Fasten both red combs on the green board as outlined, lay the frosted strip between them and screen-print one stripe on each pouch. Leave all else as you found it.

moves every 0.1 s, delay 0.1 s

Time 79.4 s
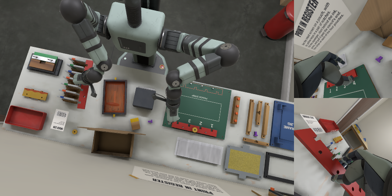C581 R415732305495600501401495510032t512508604i518552605m504553605r490552602e434644353 L527733262500600500488500599028t512489604i513432606m505464562r492466555e578665319

L485510499
L492504500
hold
hold
hold
hold
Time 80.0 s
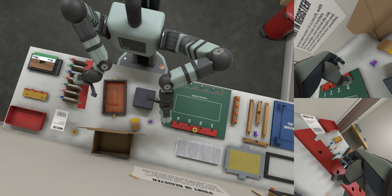C581 R415732305495600501401495510032t512508604i518552605m504553605r490552602e434644353 L521737261500600500488500599028t512489604i513432606m505464562r492466555e571663314

B500499499
B499492490
B497480475
B495467458
B493457445
Rt502536491 B492450437
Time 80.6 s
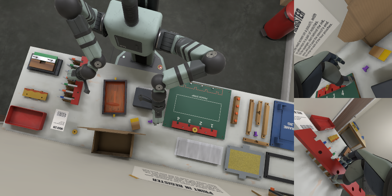C581 R404732313494600501402494517032t512508604i518552605m504553605r490552602e424644360 L506737261499600500495499600028t512489604i513432606m505464562r492466555e558663311

B491448435
B492451438
B493458447
B495468460
B497481476
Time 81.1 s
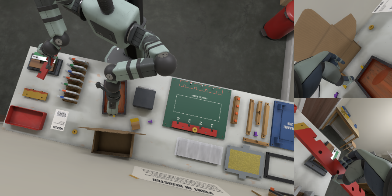C581 R363732348495600502408495539032t512508604i518552605m504553605r490552602e396644387 L451737274500600500518500598028t512489604i513432606m505464562r492466555e515663309

hold
hold
hold
hold
hold
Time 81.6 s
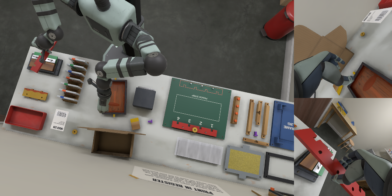C581 R359732353495600503410494543032t512508604i518552605m504553605r490552602e392644392 L444737276499600501522500597028t512489604i513432606m505464562r492466555e508664310

hold
hold
hold
L501484500
L499467501
